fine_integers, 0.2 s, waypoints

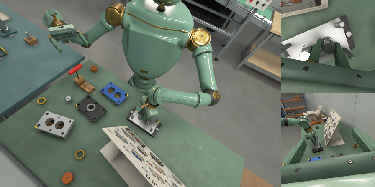R 392 -309 338, 53 84 -7, 84 -52 12, 110. L 468 85 60, 16 -20 -97, -77 -64 0, 29. Base. Camera 823 84 798, -56 -5 -83, -31 94 14
39194,-30911,33771,-16447,-10445,-16413,11000,46801,8533,5981,27200,-12813,3588,2911,0,0,0

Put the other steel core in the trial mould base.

39181,-30898,33780,-16444,-10449,-16419,11000,46819,8620,5535,27201,-12805,3579,1899,-11,-19,1
